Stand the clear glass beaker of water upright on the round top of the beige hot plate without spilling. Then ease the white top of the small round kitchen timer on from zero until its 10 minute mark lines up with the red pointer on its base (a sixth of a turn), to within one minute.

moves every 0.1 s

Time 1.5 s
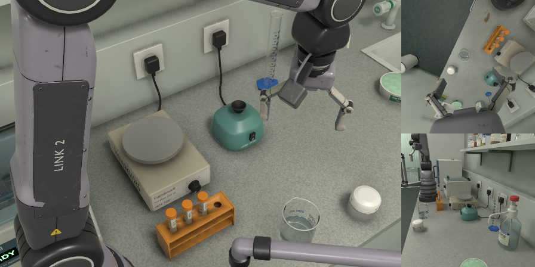C546 R530604360500600500402500522092

hold
R501503500500499500500
R501508501500498500500
R503518503500496500500
R505528504500494500500
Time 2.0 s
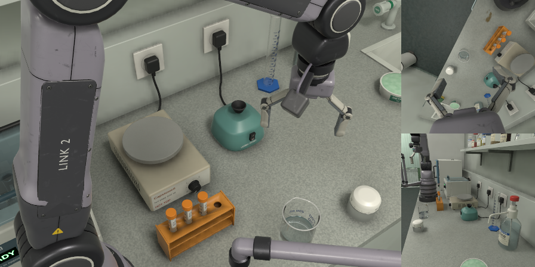C546 R531610361500600500402500517092

R507538505500492500500
R508546506500490500500
R509550507500488500500
R509551508500488500500
R509551508500488500500
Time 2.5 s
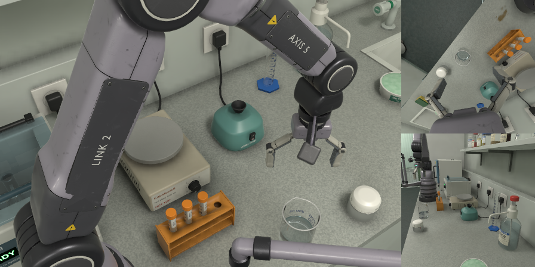C546 R536635365500600500400500498092

R510552508500487500500
R510551508500488500500
R510551508500488500500
R510546508501489499500
R510539508501491499500
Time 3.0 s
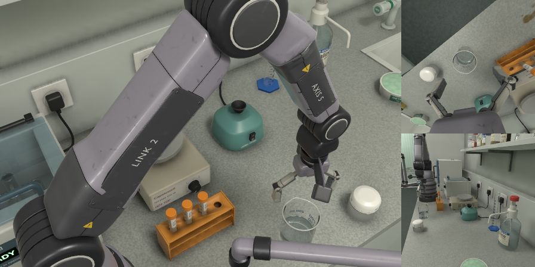C546 R541661369500600500403500476092

R508528506500494500500
R505519504500496500500
R503510502
hold
hold
R500501500
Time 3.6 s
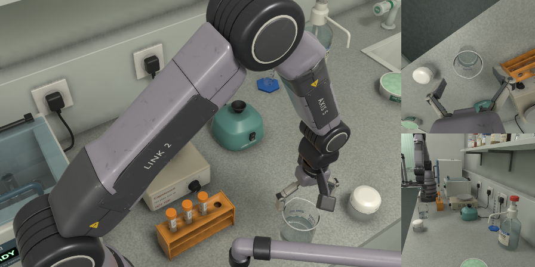C546 R543668371500600500404500471092

R500505500
R501510500
R501517499
R500524499
R500526500
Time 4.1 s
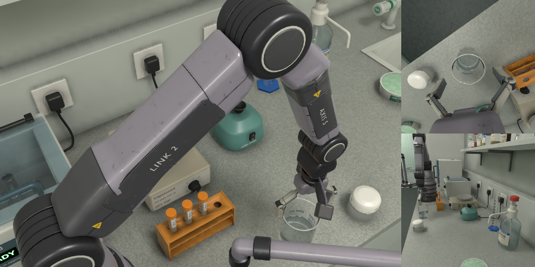C546 R544675370500600500404500471092

R500525500
R500520500
R500513500
R500507500
hold
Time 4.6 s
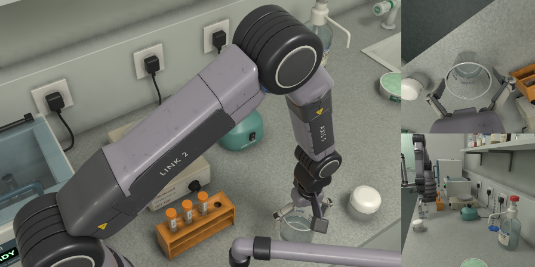C546 R544684370500600500404500471092

hold
R500499500500500500469
hold
hold
hold
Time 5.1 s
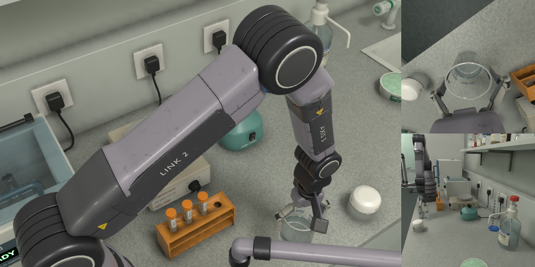C546 R544684371500600500404500471080

hold
hold
hold
hold
hold
hold
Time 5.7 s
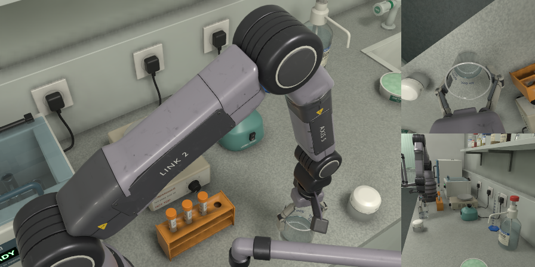C546 R544684371500600500404500471072

R499496500
R499491501
R498481502
R496472503
R494461505
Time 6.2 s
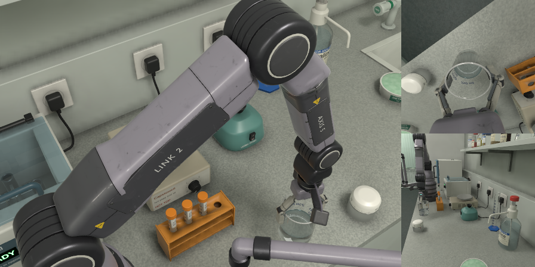C546 R542677371500600500404500471072

R491454507
R485452510
R479456514500499500500
R471464520500495500500
R465475524500490500500
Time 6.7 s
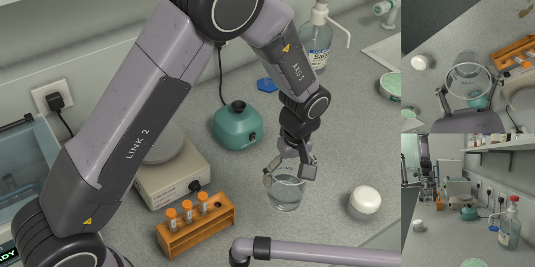C546 R533654378500600500405501468072

R460486527500489501500
R458493529500489500500
R457497529500489500500
R457499529500490500500
R456500530500490500500
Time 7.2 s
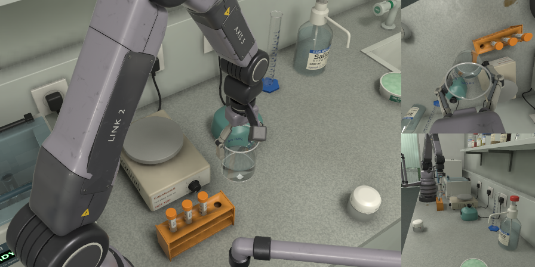C546 R510650393500600500414500450072

R456500529500490501500
R457499529500489501500
R457499530500489500500
R456501530500490500500
R456503529501490500500
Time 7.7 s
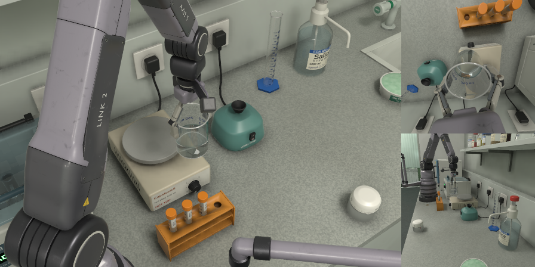C546 R489650407500600500424500435072

R458504528501490500500
R461505527500490500500
R466506523500492501500
R474505518500494501500
R483503512500496500500
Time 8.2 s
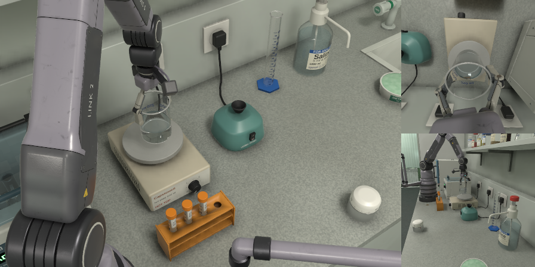C546 R469653421500600500436500423072

R489502507500497500500
R495501503
hold
hold
R501503500
